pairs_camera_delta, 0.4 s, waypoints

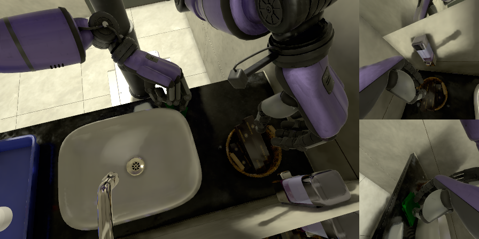R -39 -52 736, 13 79 61, 99 -6 -13, 25, tips 27 58 217, 43 107 220, 11 111 220, -17 70 111, -37 69 99. L 246 35 503, -8 37 93, -83 -55 14, 25, tips 26 -56 217, 36 -107 219, 7 -107 219, -22 -108 213, -48 -112 191. Camera 714, -3 -37 -93

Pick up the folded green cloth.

R: position x=+5 y=-5 z=-3 rotation rx=+3.9 ry=+1.1 rz=+5.2 grip=+35 thumb thumb_x=-1 thumb_y=-20 thumb_z=+0 index index_x=-1 index_y=+18 index_z=+0 middle middle_x=+0 middle_y=+13 middle_z=+0 ring ring_x=+0 ring_y=+1 ring_z=+5 little little_x=+0 little_y=+0 little_z=+5 | L: position x=+0 y=+0 z=+0 grip=+1 thumb thumb_x=+0 thumb_y=+0 thumb_z=+0 middle middle_x=+0 middle_y=+0 middle_z=+0 ring ring_x=+0 ring_y=+1 ring_z=+0 little little_x=+0 little_y=+1 little_z=+0
